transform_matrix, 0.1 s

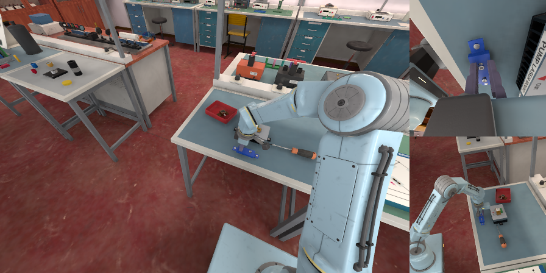R 481 250 29, 0 1 -100, 100 -1 0, 17. Camera 11 218 599, 60 28 -75, 42 -91 0
matrix: 0.007 1.000 -0.001 0.481 1.000 -0.007 0.013 0.250 0.013 -0.001 -1.000 0.029; gripper: 0.017

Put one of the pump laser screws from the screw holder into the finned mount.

matrix: 0.007 1.000 0.000 0.481 1.000 -0.007 0.013 0.250 0.013 -0.001 -1.000 0.029; gripper: 0.007
